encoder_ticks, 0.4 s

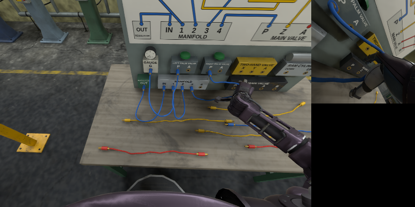R joints 26 58 -47 103 -11 -66 82, 539 -378 934, 38 -34 -86, 78 -38 50, 81, tips 13 -7 103, 20 89 104, 5 89 105, -8 34 55, -18 32 50. Torso joints 737. Base. Head 2 56. Camera 121 -1 1446, 56 2 -83, 3 -100 0
2341,2711,1517,3217,1927,1294,2980,81,13,-7,103,20,89,104,5,89,105,-8,34,55,-18,32,50,737,0,0,2048,2066,2686

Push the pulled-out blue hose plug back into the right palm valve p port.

2339,2719,1520,3218,1931,1297,2981,81,13,-6,103,20,89,104,6,90,105,-8,34,55,-18,32,50,737,0,0,2048,2066,2685
